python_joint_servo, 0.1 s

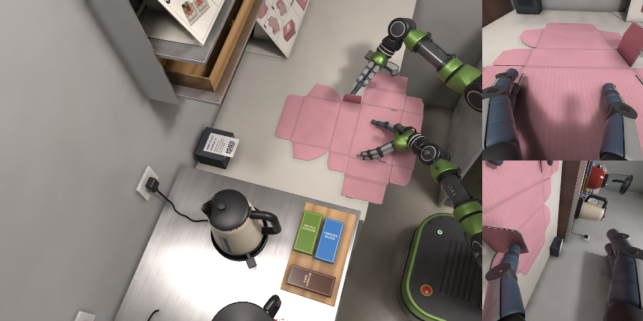R joints 31 23 74 40 -92 -108, 620 -305 129, 32 92 -22, -21 29 93, 126, tips 0 -76 145, 12 74 147, -12 74 146. L joints -55 8 73 -49 -18 156, 531 -182 18, 91 5 -40, 3 -100 -6, 126, tips 0 74 146, 12 -74 147, -12 -75 146. Torso joints 624. Base. Camera 471 605 1386, 30 -36 -88, -91 -38 -16
right.servo_j([0.535, 0.409, 1.287, 0.697, -1.604, -1.881])
right.gripper.move(0.126)
right.move_thumb(0.000, -0.076, 0.145)
right.move_index(0.012, 0.074, 0.147)
right.move_middle(-0.012, 0.074, 0.146)
left.servo_j([-0.953, 0.139, 1.282, -0.852, -0.321, 2.718])
left.gripper.move(0.126)
left.move_thumb(0.000, 0.074, 0.146)
left.move_index(0.012, -0.074, 0.147)
left.move_middle(-0.012, -0.075, 0.146)
torso.move(0.624)
base.move(0.000, 0.000, 0.000)

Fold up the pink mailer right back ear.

right.servo_j([0.476, 0.378, 1.317, 0.667, -1.572, -1.852])
right.move_thumb(0.000, -0.074, 0.146)
left.servo_j([-0.951, 0.146, 1.251, -0.838, -0.329, 2.711])
left.move_thumb(0.000, 0.077, 0.144)
left.move_middle(-0.012, -0.071, 0.148)
